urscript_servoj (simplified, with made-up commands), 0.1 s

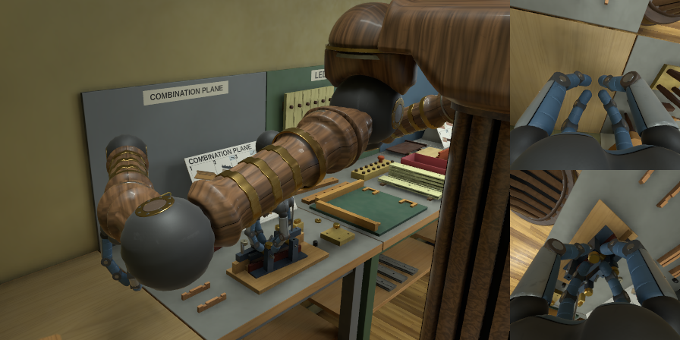R joints 7 62 -90 108 63 -97 99, 451 171 108, 0 1 -100, 100 1 0, 35, tips 0 -27 178, 27 0 179, -1 27 178, -28 0 179. L joints 107 79 -99 126 76 -89 82, 398 573 169, 0 0 -100, -47 -88 0, 25, tips 0 22 179, 23 0 179, 0 -23 179, -22 0 179. Torso joints 395. Base. Camera -451 874 728, 76 -55 -33, -58 -81 1
right: servoj([0.1164, 1.0845, -1.5758, 1.8820, 1.0990, -1.7016, 1.7243])
right: rq_move(209)
right: set_thumb([0.000, -0.027, 0.178])
right: set_index([0.027, 0.000, 0.179])
right: set_middle([-0.001, 0.027, 0.178])
right: set_ring([-0.028, 0.000, 0.179])
left: servoj([1.8637, 1.3731, -1.7251, 2.1926, 1.3184, -1.5605, 1.4268])
left: rq_move(222)
left: set_thumb([0.000, 0.022, 0.179])
left: set_index([0.023, 0.000, 0.179])
left: set_middle([0.000, -0.023, 0.179])
left: set_ring([-0.022, 0.000, 0.179])
set_torso([0.395])
set_base([0.000, 0.000, 0.0000])

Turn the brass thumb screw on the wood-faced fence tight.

right: servoj([0.1138, 1.1094, -1.5652, 1.8974, 1.1290, -1.7100, 1.7406])
right: rq_move(226)
right: set_thumb([0.000, -0.021, 0.175])
right: set_index([0.017, 0.000, 0.174])
right: set_middle([0.000, 0.017, 0.174])
right: set_ring([-0.018, 0.000, 0.174])
left: set_middle([0.000, -0.022, 0.179])
set_base([0.000, 0.000, 0.0002])
